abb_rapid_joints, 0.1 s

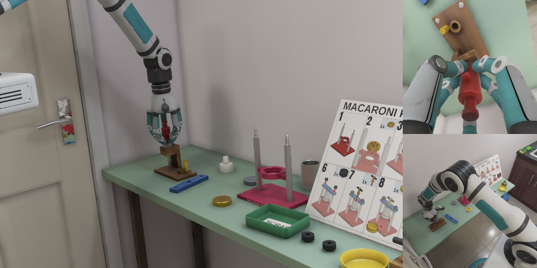R joints -2 59 83 0 37 -84, 664 20 114, 1 0 -100, 7 100 0, 21, tips 0 -19 146, 19 -6 146, 11 16 146, -11 14 146, -17 -5 147. Torso joints 869. Camera -461 -1169 542, 71 66 -25, 66 -75 -9
MoveAbsJ [-1.8,59.0,83.4,0.1,37.0,-84.1], vmax, fine, tool0;
g_MoveTo 21.2;
Set_thumb [0.0,-18.9,146.1];
Set_index [18.7,-5.9,145.8];
Set_middle [10.6,15.7,146.0];
Set_ring [-10.7,14.5,146.2];
Set_little [-17.4,-5.0,146.9];
Set_torso [868.8];

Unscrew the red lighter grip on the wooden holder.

MoveAbsJ [-1.8,58.7,83.8,-0.2,37.3,-110.8], vmax, fine, tool0;
g_MoveTo 6.4;
Set_thumb [0.0,-5.3,138.4];
Set_index [1.6,-0.9,135.7];
Set_middle [1.4,-1.0,135.0];
Set_ring [0.8,-0.2,134.9];
Set_little [2.6,0.6,135.0];
